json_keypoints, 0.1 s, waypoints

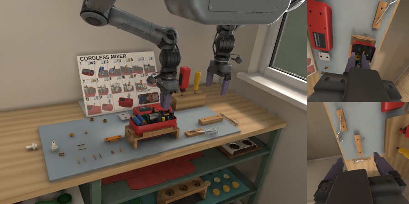R 254 -257 201, 0 0 -100, 100 5 0, 94. L 250 3 151, 0 0 -100, -100 -4 0, 18. Base. Camera -599 491 642, 80 -41 -44, -42 -91 7
{"right": {"points": [253.8, -257.4, 320.6, 197.0, -259.8, 200.6, 310.9, -254.2, 200.7]}, "left": {"points": [250.4, 3.6, 271.4, 231.4, 2.5, 151.4, 269.4, 4.1, 151.4]}, "base": [0.0, 0.0, 0.000]}

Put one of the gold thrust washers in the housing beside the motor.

{"right": {"points": [255.4, -257.0, 320.6, 198.0, -259.0, 200.7, 312.0, -255.4, 200.4]}, "left": {"points": [249.7, 5.3, 262.6, 232.9, 4.2, 142.6, 266.7, 5.7, 142.7]}, "base": [0.2, 0.1, 0.000]}
